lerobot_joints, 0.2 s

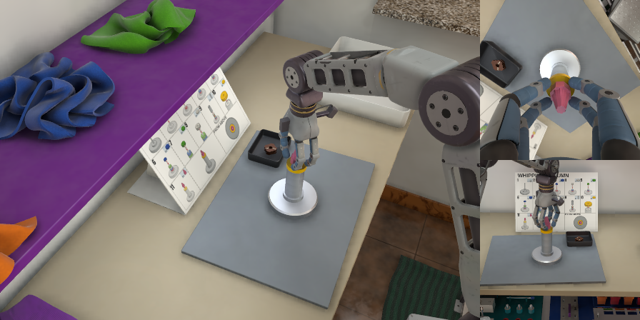R joints 46 26 93 0 62 -169, 691 -404 1017, -1 1 -100, -54 84 1, 27, tips 18 -21 147, 18 22 147, -18 22 147, -18 -22 147. Torso joints 369. Base. Camera 669 422 1821, 14 -69 -71, -98 -19 -1
{"j1.pos": 45.8, "j2.pos": 25.5, "j3.pos": 93.3, "j4.pos": 0.2, "j5.pos": 61.9, "j6.pos": -168.7, "grip.pos": 21, "thumb_x.pos": 18.3, "thumb_y.pos": -21.3, "thumb_z.pos": 146.8, "index_x.pos": 18.4, "index_y.pos": 21.5, "index_z.pos": 146.6, "middle_x.pos": -18.4, "middle_y.pos": 21.8, "middle_z.pos": 146.7, "ring_x.pos": -18.4, "ring_y.pos": -21.7, "ring_z.pos": 146.8, "t1.pos": 369.1, "forward.pos": 0.0, "left.pos": 0.0, "turn_left.pos": 0.0}

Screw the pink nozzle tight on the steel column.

{"j1.pos": 45.8, "j2.pos": 25.5, "j3.pos": 93.3, "j4.pos": 0.2, "j5.pos": 61.8, "j6.pos": -167.7, "grip.pos": 19, "thumb_x.pos": 18.3, "thumb_y.pos": -19.3, "thumb_z.pos": 146.8, "index_x.pos": 18.4, "index_y.pos": 19.5, "index_z.pos": 146.6, "middle_x.pos": -18.4, "middle_y.pos": 19.9, "middle_z.pos": 146.7, "ring_x.pos": -18.4, "ring_y.pos": -19.7, "ring_z.pos": 146.8, "t1.pos": 369.1, "forward.pos": 0.1, "left.pos": 0.1, "turn_left.pos": 0.0}
